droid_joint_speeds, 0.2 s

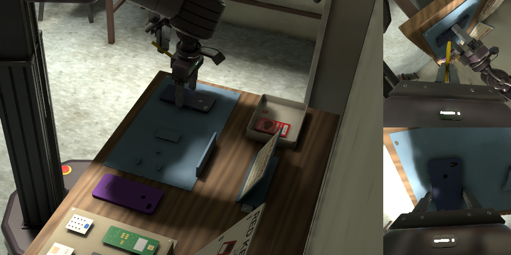R joints 75 21 -112 102 -67 -18 15, 346 -51 806, -2 -1 -100, -41 -91 2, 79. L joints -15 53 -24 115 -50 16 -38, 281 62 881, 1 -92 -38, 65 -29 71, 8. Torso joints 780. Base. Camera 292 -1293 1741, 5 76 -65, 100 -3 4

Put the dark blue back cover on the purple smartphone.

[0.03, 0.07, 0.01, 0.12, 0.02, -0.08, 0.03, 0.22, 0.00, 0.00, 0.00, 0.00, 0.00, 0.00, 0.00, 1.00, 0.000, 0.000, 0.000, 0.00]
